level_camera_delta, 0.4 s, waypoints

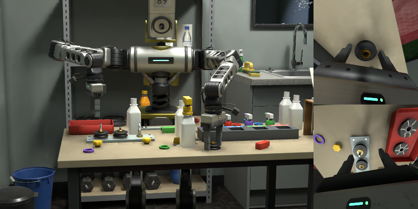R -249 352 1996, 0 100 0, -32 0 95, 74. L 211 449 1850, 1 100 0, -57 0 -82, 80. Base. Camera 464, 0 16 99, 100 0 0

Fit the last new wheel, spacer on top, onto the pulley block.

L500499500500500501446 B500500500
